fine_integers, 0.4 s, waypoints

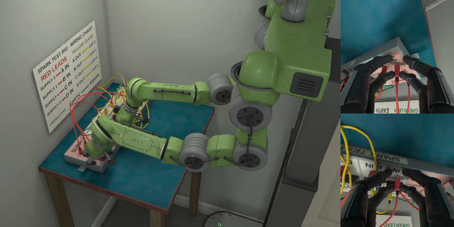R 603 53 65, 41 10 -91, -27 96 -2, 19, tips 18 -17 147, 18 18 147, -18 11 145, -18 -12 145. L 613 202 64, 37 -24 -90, 53 85 -1, 19, tips 18 18 147, 18 -18 147, -18 -11 144, -18 11 144. Base. Camera 20 1010 1092, 26 -72 -64, -93 -36 2
60292,5253,6487,-3820,26841,573,1875,1840,-1721,14682,1842,1755,14653,-1842,1114,14477,-1842,-1151,14519,61324,20186,6415,7345,25973,-1837,1936,1842,1785,14650,1842,-1751,14655,-1842,-1117,14385,-1842,1149,14398,0,0,0

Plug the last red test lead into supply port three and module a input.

59565,5009,6285,-4111,28265,-25,1889,1840,-1718,14684,1842,1777,14661,-1842,-334,13830,-1842,318,13859,60664,20655,6216,7781,27400,-1073,1961,1842,1791,14649,1842,-1784,14623,-1842,322,13732,-1842,-304,13736,2,-4,0
